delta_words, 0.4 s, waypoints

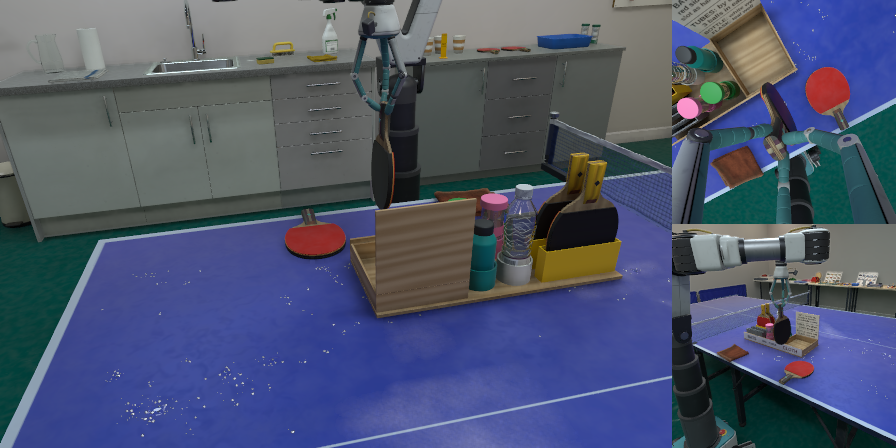R 83 248 1058, 0 100 0, -66 0 75, 20, tips 0 -23 198, 2 2 194, -20 11 199. Base. Camera 576, -2 44 90, 100 4 0

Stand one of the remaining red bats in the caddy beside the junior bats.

R right 131 up 22 away 3 ccw 28 close 15t500524493i491495496m526471485
